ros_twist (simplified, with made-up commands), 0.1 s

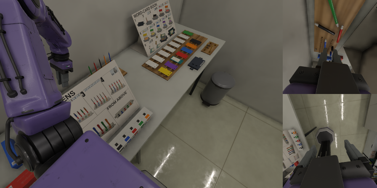R 380 -187 416, 0 0 -100, 0 -100 0, 94. L 235 611 166, -42 -3 -91, 5 -100 1, 21. Base. Head 36 54. Camera 109 44 673, 47 35 -81, 59 -81 0

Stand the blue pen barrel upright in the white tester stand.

right_twist: {linear: {x: 0.000, y: 0.000, z: 0.000}, angular: {x: 0.00, y: 0.00, z: 0.00}}
right_gripper: {position: 0.094}
left_twist: {linear: {x: -0.180, y: 0.043, z: -0.184}, angular: {x: -0.04, y: 0.12, z: 0.02}}
left_gripper: {position: 0.021}
cmd_vel: {linear: {x: 0.000, y: 0.000}, angular: {z: 0.00}}
head: {pan: 0.00, tilt: 0.00}
